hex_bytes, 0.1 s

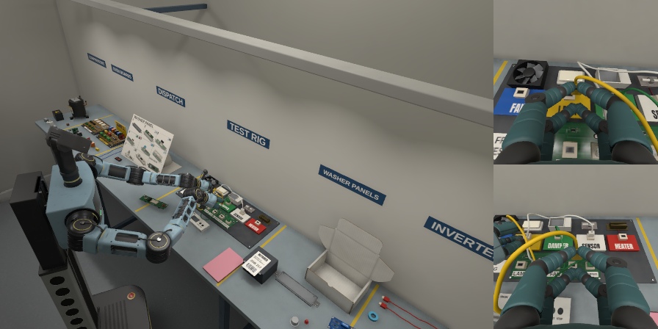R -88 1066 1198, 50 66 56, 75 0 -66, 0, tips 19 -6 131, 19 10 132, -19 4 131, -19 -5 131. L -141 1122 1380, 53 62 58, 76 -4 -65, 1, tips 19 9 130, 19 -8 131, -19 -4 131, -19 5 131. Base. Camera 1219, 3 57 82, 100 -5 0

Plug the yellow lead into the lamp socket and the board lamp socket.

7F07F68287FA7F5809FFF8008008008008008008008008008008008008007E28328077E3826FFF800800800800800800800800800800800800800800800
